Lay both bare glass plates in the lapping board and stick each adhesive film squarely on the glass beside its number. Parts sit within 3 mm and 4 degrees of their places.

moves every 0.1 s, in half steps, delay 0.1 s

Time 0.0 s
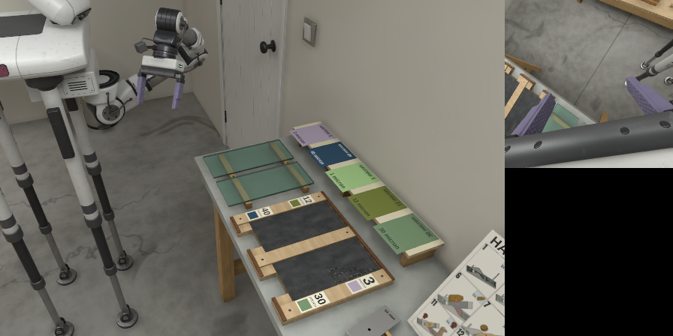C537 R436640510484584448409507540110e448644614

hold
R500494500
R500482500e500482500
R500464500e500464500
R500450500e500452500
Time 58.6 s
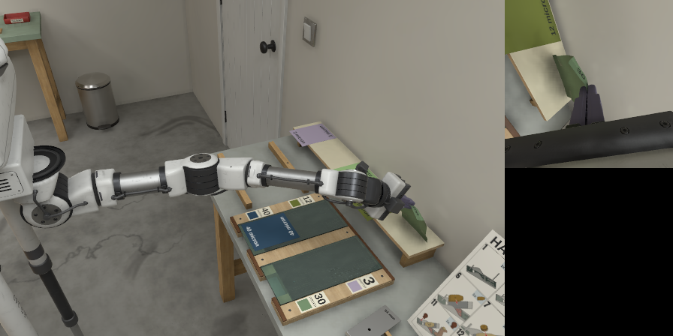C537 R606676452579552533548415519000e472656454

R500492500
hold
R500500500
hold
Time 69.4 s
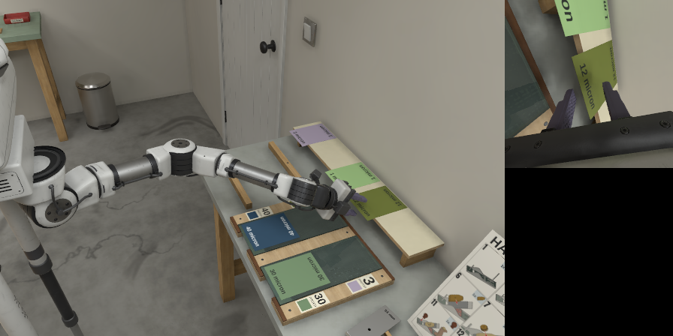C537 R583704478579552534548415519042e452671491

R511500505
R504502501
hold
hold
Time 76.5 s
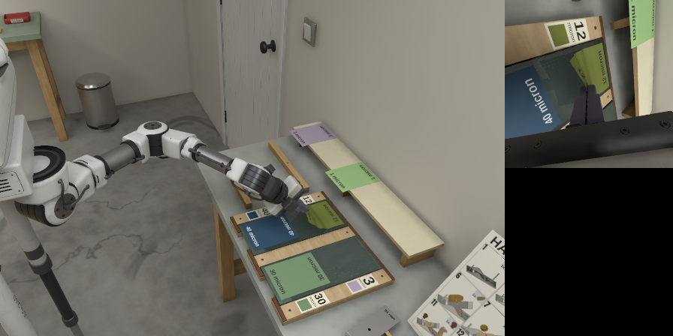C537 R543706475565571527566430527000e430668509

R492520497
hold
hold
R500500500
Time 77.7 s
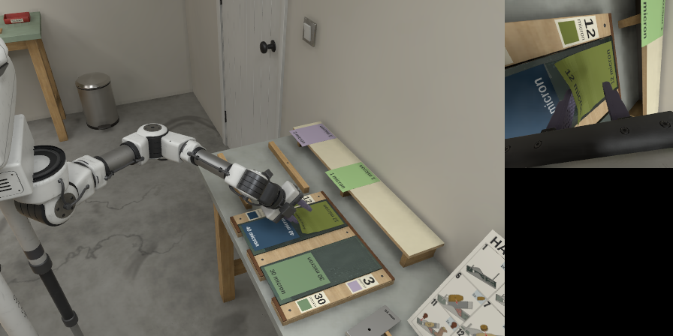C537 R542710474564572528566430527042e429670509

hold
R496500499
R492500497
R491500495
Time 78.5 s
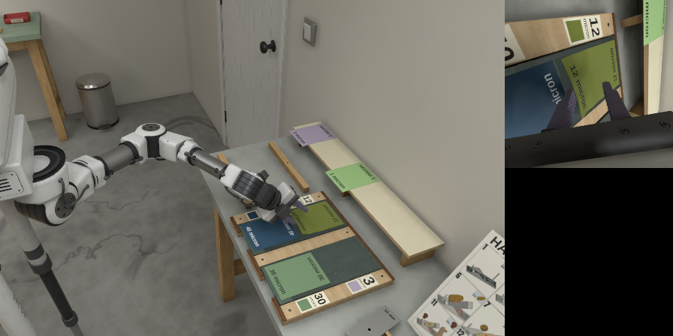C537 R538710473564572528566430527042e428670510

R517482506498500498500
R543494516
R552512523500500500500
R539522517
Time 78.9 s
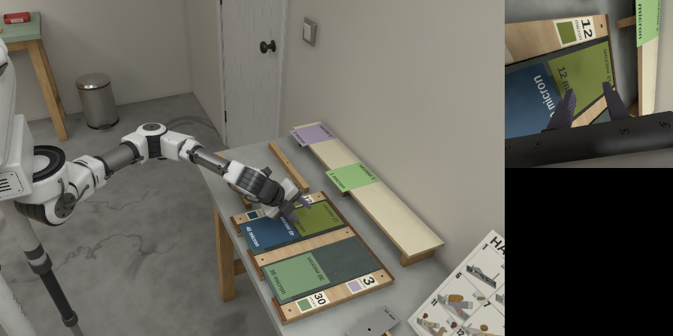C537 R543708475565571527566430528042e429669510

R517522506
R504516501
R500510500
hold
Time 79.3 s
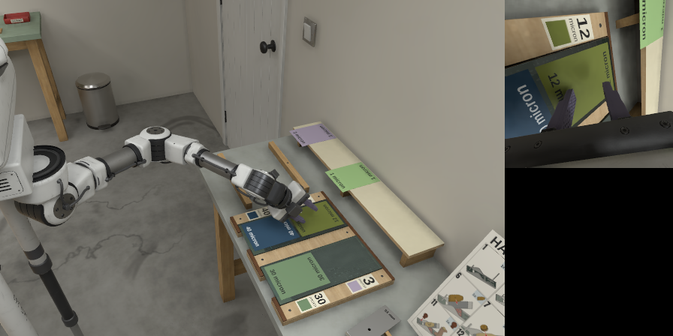C537 R546711476565571527566430527042e431671508

hold
R507484503e502484502
R510462511e506470501
R509448537500500498500
R501452564501500496500
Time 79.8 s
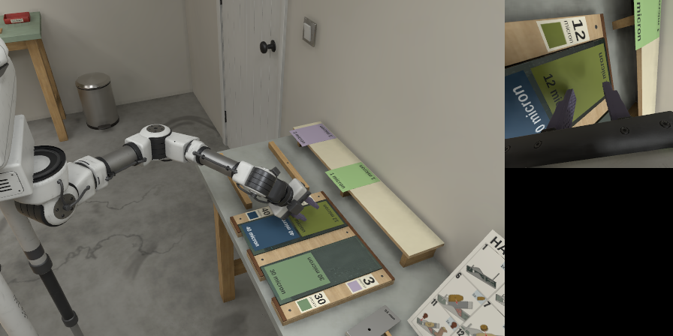C537 R547708477564571527566430527042e432669508

R493470592503500493500
R485486605503500492500e440500531
R480498612503500492500e434508530
R480498614505500491500e437508525
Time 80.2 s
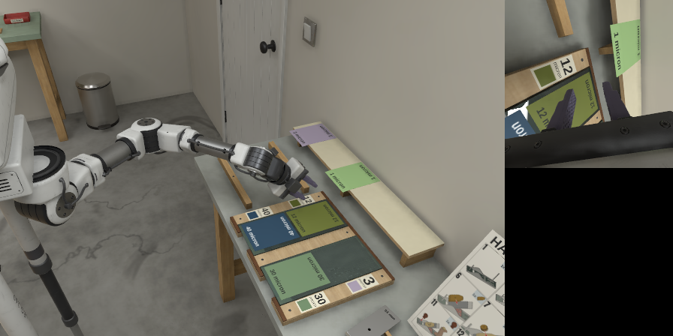C537 R546701494567568528563427526042e423667513

R480498612505500491500e440510521
R480498612505500491500e444504518
R480498612503500490500
R480498614503500492500
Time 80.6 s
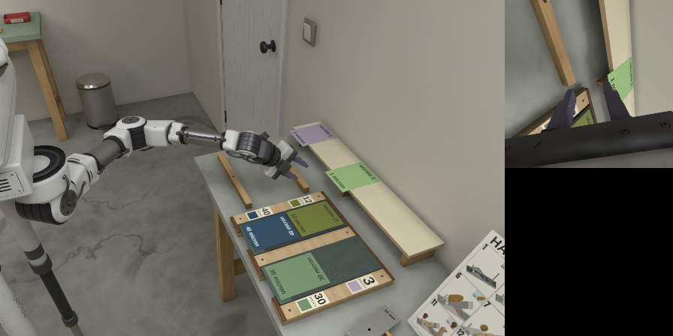C537 R542701517571563530559423524042e411668517

R480498612503500492500
R480498612505500491500e467502507
R480498612505500491500e475498506
R482498612503500492500e484496504
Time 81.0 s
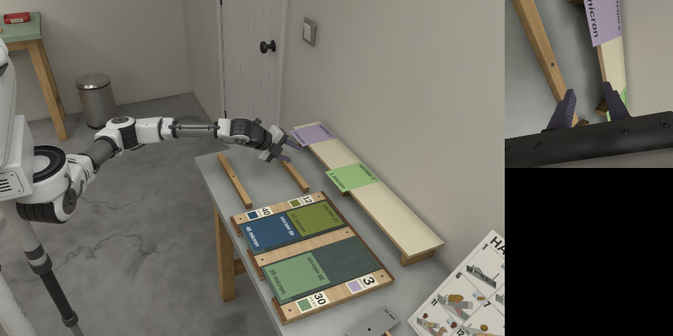C537 R538701541575558531554419522042e403670519

R491504604503500492500e498504500
R503510592503498492500e514506496
R519518562
R525520535
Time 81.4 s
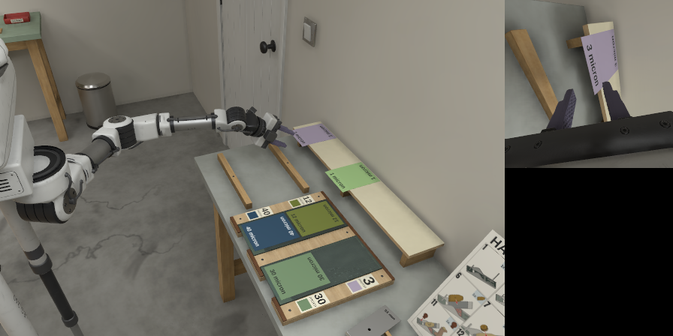C537 R536701562578553533549415520042e402670519

R520514511
R508504503
hold
hold
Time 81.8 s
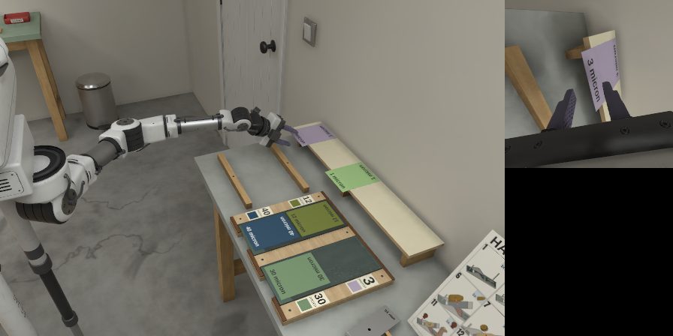C537 R539704567579552533548415520042e408671518

R500500500
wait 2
R513500506
R528500512
R536500513
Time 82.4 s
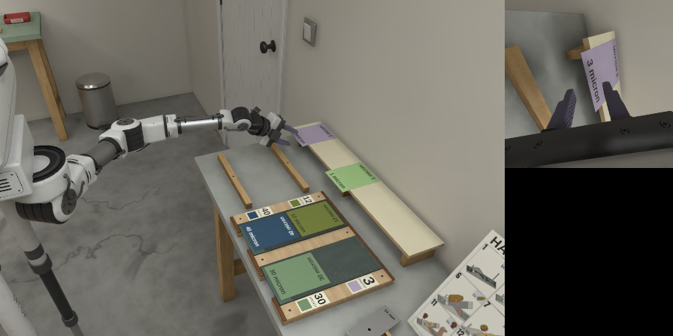C537 R540704567578552533548415520042e409671518

R530500512
R520500509
R511500505
hold
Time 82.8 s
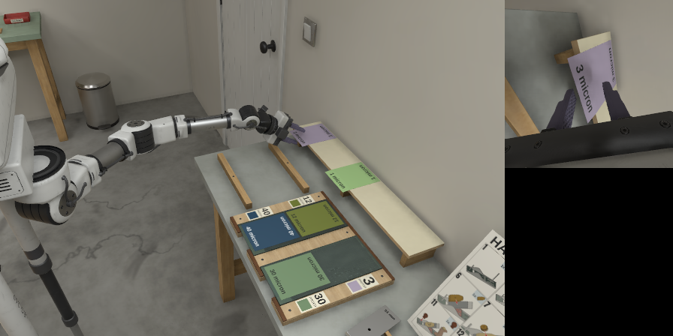C537 R546704570578553533549415520042e417670515

hold
R500502502500500500460
R500502502500500500460
R500500500500500500460
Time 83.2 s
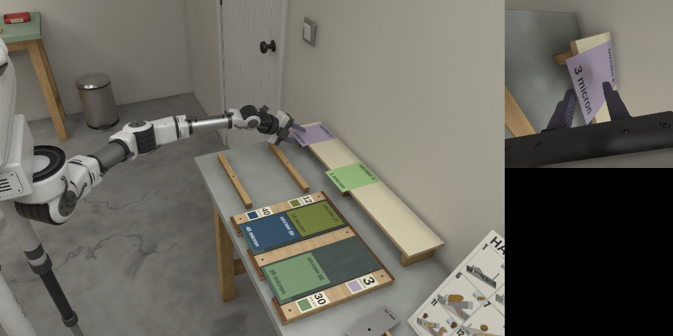C537 R547704570578552533549415520042e418670515

R500500500500500500460
hold
R500500500
hold
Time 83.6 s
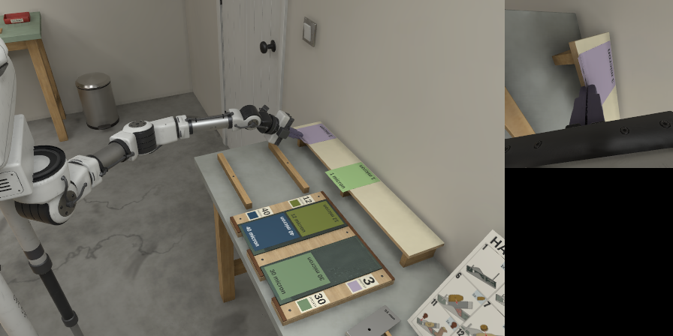C537 R547704570579552533548415520000e418670515

R498502498500500500500
hold
hold
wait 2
R502488500
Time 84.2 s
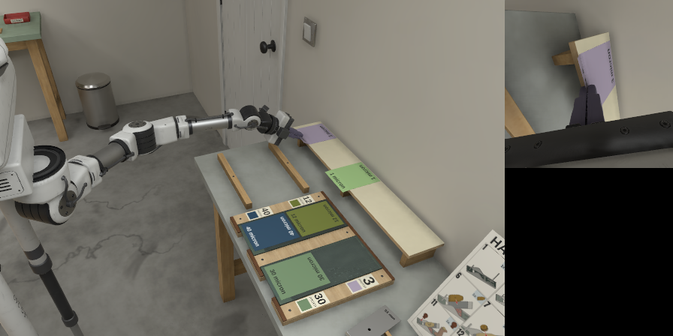C537 R547704570579552533548414519000e418671515

R506474501
R513460504
R519462507
R519460507
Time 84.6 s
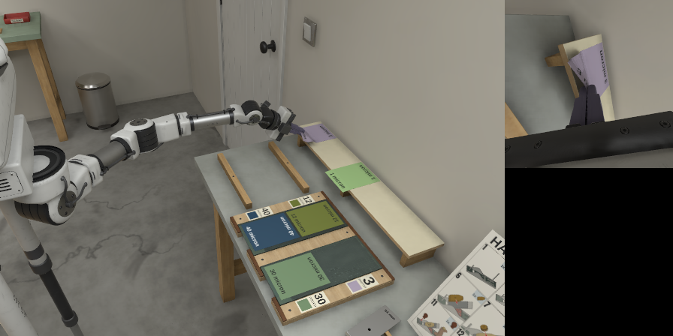C537 R549699571578552533549415520000e419669514

R517456508
R517456508
R519462507
R515460506e521472489
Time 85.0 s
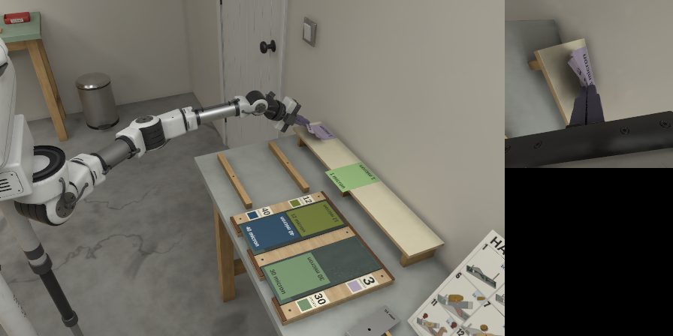C537 R553691573578552533549415520000e425665512

R511456505
R507444503
R502436502
R502444500
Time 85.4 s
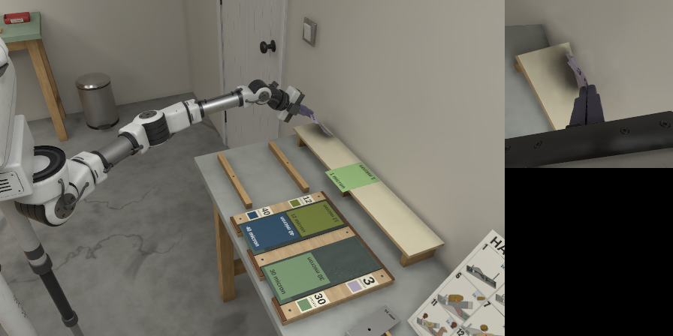C537 R554680573579552533548415520000e429659510

R504458501
R502476502
hold
hold
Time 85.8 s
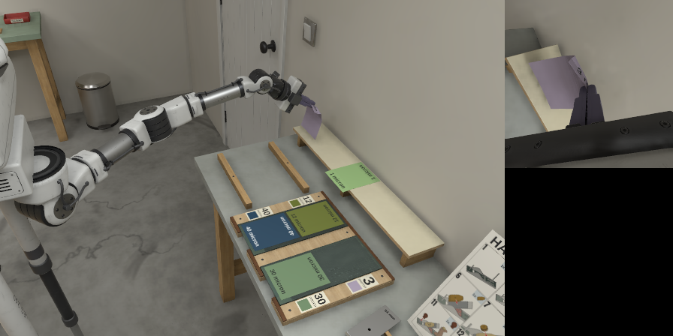C537 R555673573578552533548415520000e431655509

hold
hold
R501500494
R502500486
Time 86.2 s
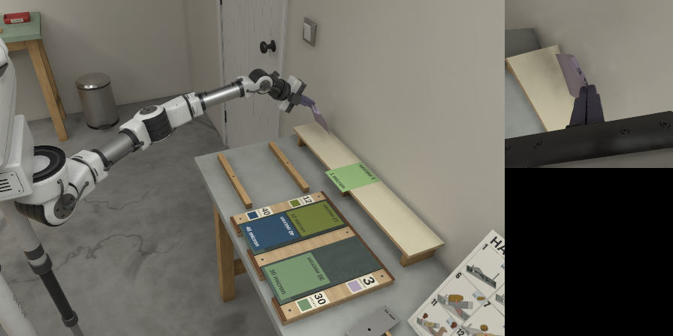C537 R555673573578552533548415520000e431655509

R506500471500500502500
R510500456498500502500
R515500435499500504500e485482506
R517500421499500504500
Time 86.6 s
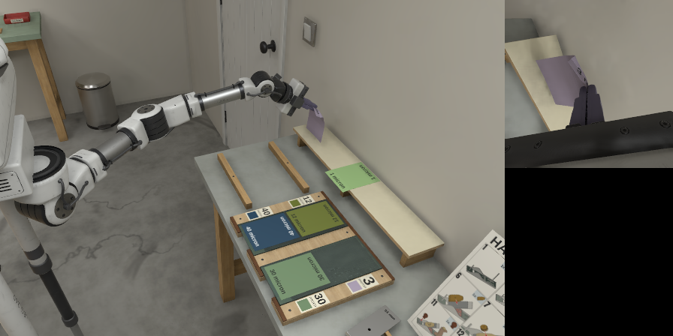C537 R556673566578553533549415520000e429654510

R521500408497500507500
R522502400497500507500
R525500393497502507500e509478493
R523500394497502507500e515478490
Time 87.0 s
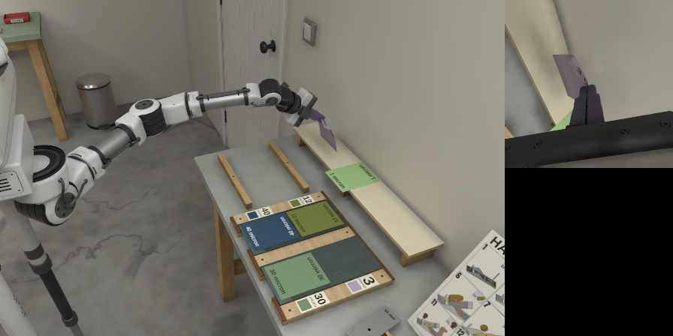C537 R561673547576557532552418521000e428650510

R525498393497500507500e522480485
R525502391497500507500e528484482
R525500393e529482480
R525500393499500506500e532480473
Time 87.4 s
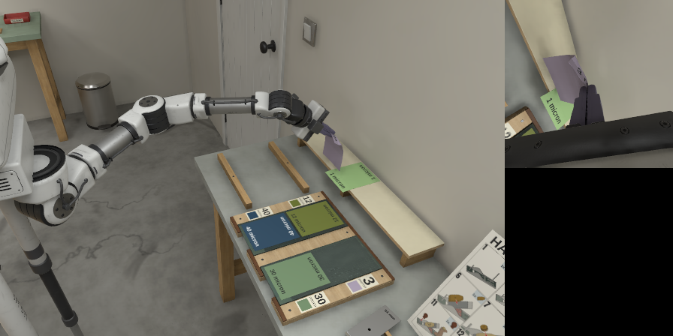C537 R566673525573560531556420523000e432646508

R525500393497500507500
R525500391497500507500
R523500394497500507500
R523500394497500507500e547486459
